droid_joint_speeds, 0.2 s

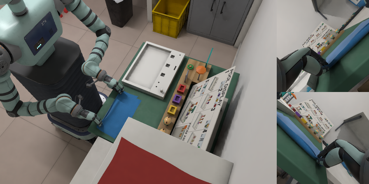R joints 2 18 -18 121 -5 -56 51, 481 -201 22, 53 -1 -85, 85 -2 53, 0, tips 13 30 104, 18 42 105, 3 41 105. L joints 36 18 -61 105 -4 -95 103, 485 3 23, 53 -1 -85, -85 1 -53, 1, tips 13 -30 103, 17 -42 105, 4 -45 104. Torso joints 235. Base. Camera 907 -470 1056, -28 43 -86, 89 45 -6

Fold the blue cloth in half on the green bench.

[0.00, 0.00, 0.00, 0.00, 0.00, 0.00, 0.00, 0.64, -0.002, -0.080, 0.009, 0.000, 0.084, 0.006, 0.002, 0.071, 0.004, 0.00, 0.00, 0.00, 0.00, 0.00, 0.00, 0.00, 0.63, 0.000, 0.069, 0.005, -0.003, -0.088, -0.002, 0.000, -0.064, 0.001, 0.000, 0.000, 0.000, 0.00]
